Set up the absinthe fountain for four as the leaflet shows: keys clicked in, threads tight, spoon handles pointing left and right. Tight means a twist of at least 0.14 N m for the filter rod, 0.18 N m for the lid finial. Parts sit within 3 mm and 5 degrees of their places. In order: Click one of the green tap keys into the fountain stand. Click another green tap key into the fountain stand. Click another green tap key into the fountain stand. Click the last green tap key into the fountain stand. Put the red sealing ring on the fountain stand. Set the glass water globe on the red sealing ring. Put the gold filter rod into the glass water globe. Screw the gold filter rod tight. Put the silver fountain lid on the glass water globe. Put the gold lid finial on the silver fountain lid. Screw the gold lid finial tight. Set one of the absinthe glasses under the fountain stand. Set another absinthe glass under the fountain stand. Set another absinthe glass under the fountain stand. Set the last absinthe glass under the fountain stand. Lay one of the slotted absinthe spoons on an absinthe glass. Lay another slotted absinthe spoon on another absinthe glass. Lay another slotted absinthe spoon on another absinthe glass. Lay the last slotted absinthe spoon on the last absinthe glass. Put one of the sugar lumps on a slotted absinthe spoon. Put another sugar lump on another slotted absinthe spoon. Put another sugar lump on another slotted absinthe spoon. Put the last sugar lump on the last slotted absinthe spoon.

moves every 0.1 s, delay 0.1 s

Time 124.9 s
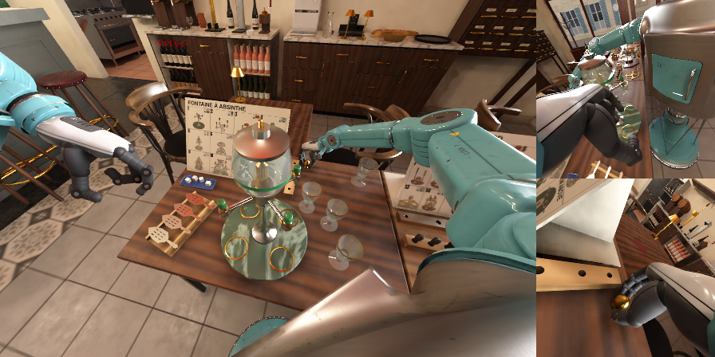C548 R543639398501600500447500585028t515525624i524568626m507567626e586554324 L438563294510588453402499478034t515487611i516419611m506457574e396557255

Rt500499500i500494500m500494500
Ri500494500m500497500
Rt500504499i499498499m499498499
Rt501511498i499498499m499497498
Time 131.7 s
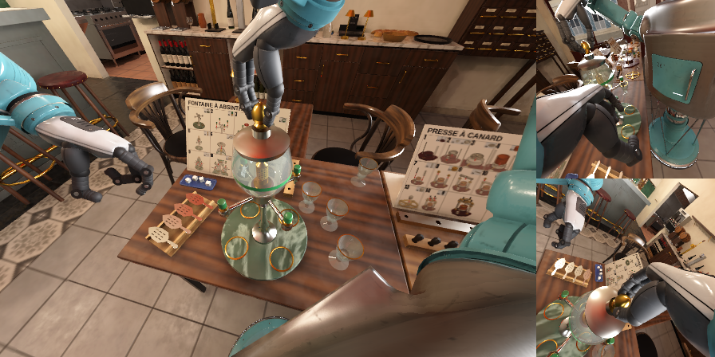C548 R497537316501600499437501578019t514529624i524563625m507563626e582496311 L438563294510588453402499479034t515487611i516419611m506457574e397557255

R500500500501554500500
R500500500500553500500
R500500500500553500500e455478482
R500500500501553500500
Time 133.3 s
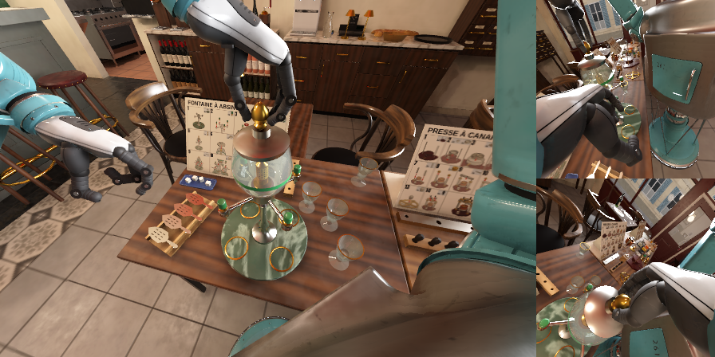C548 R497537316500600500600500492026t514525624i524566625m507566626e538479297 L438563294510588453402499479034t515487611i516419611m506457574e396557255

Rt501499500m500504499
R500500501500496500500t501500500
R500500501500479500500
R500500500500460500500t500502500i500499500m500498500
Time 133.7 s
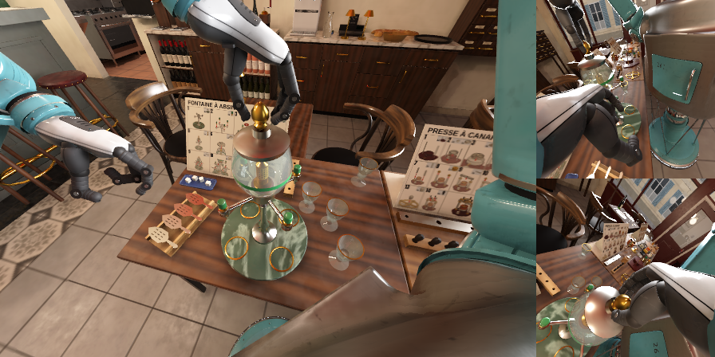C548 R497537317500600500600500498032t515523624i524570625m507571625e538479297 L438563294510588453402499478034t515487611i516419611m506457574e397557255

R500500499500450500500t501505500
R500500499500448500500t500502500e529495501
R500500500500448500500t500505499i500498499m499498499
R500500500500448500500t500499500i500499500m500499500
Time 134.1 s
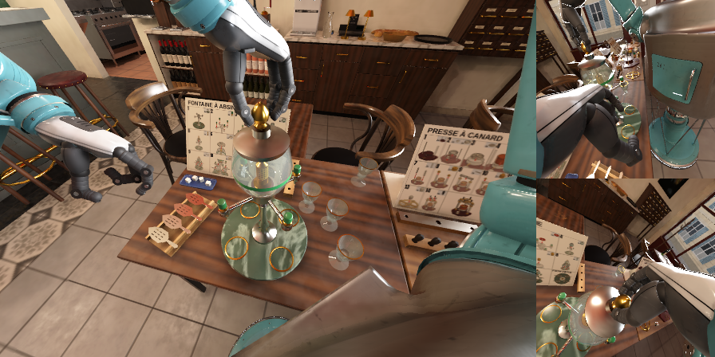C548 R497537317500600500576500565028t515526624i524569625m507569625e547477298 L438563294510588453402499478034t515487611i516419611m506457574e396557255

R501500500500449500500
R501500500499449500500
R500500500499449500500e545529525
R500500500499448501500
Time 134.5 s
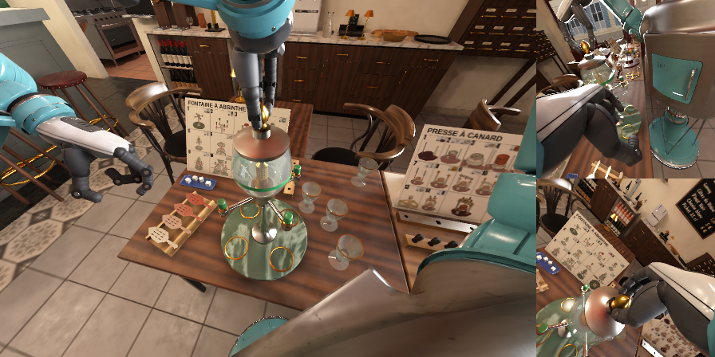C548 R497537316501600500509500600028t515525624i524568625m507568625e564481303 L438563294510588453402499478034t515487611i516419611m506457574e396557255

R501500501500448501500
R501500500500449500500e540536514
R500500500500449500500
R500500500499448500500
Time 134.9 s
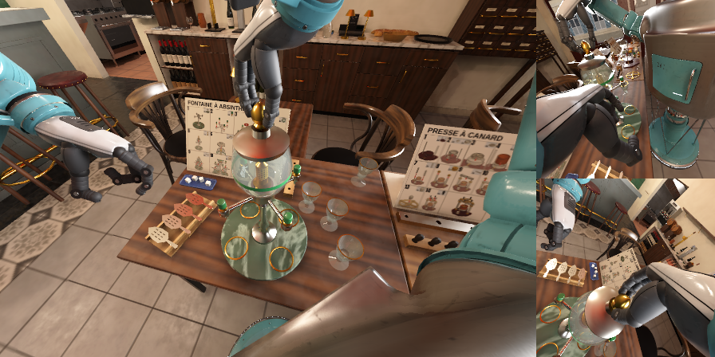C548 R497537316501600500438500578028t515525624i524568625m507568625e582497312 L438563294510588453402499478034t515487611i516419611m506457574e396557255

R500501501499448500500e517531510
R500501501499448500500
R500500500500448500500
R500501500500448500500
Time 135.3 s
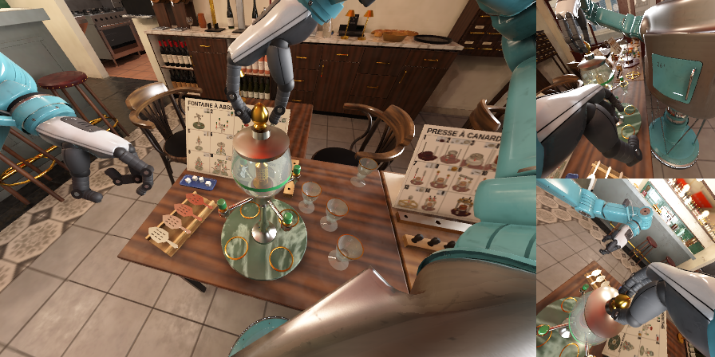C548 R497537317500600500401500513028t515525624i524568625m507568625e589510317 L438563294510588453402499478034t515487611i516419611m506457574e396557255

R500501501500448500500e477512516
R499500500500448500500
R499500500500448500500
R500501500500447499500t500502500i500498500m500498500e456505515
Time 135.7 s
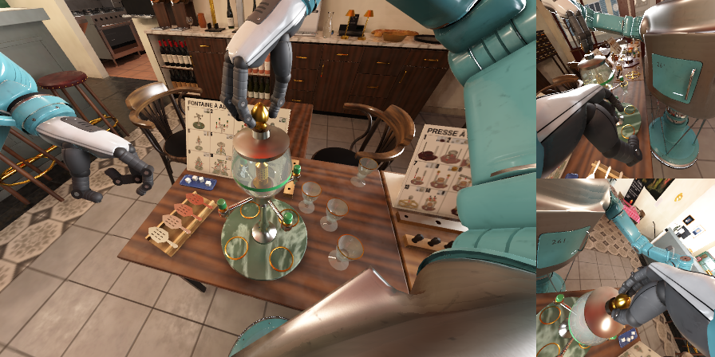C548 R497537317500600500419500441028t515525624i524568625m507568625e581517324 L438563294510588453402499479034t515487611i516419611m506457574e396557255

R500501500500447499500t500504500i500496500m500496500
R499500500500451500500t500504500i500496500m500496500e456499507
R500500500500469500500t500504500i500496500m500501500
Rt500503499i500499499m500499499
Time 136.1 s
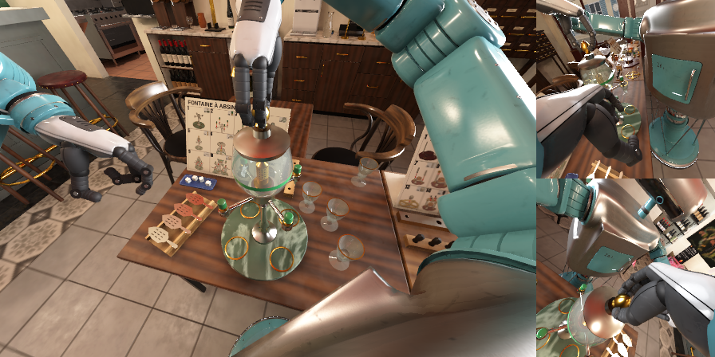C548 R497537316499600499478499402023t516527624i524565625m507565625e563518329 L438563294510588453402499479034t515487611i516419611m506457574e397557255

R501500500t500511497i499495498m499495498
R500500500501504499500t501513496i499494498m499493498
R500500500501521499500
R500500500501541500500t501512497
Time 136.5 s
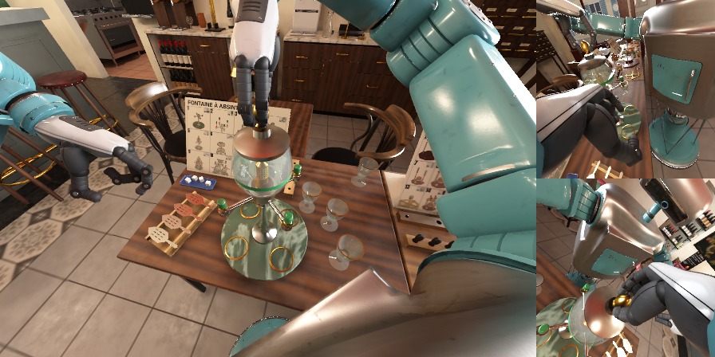C548 R497537316500600500477500403020t515529624i524565625m506565625e560518329 L438563294510588453402499479034t515487611i516419611m506457574e397557255

R501499500500551500500m500494498e546498490
R500499499500552500500t501512497i499494499
R499499500500552500500t502514496i499492498m500492497e541491483
R500499500500552501500t502516495
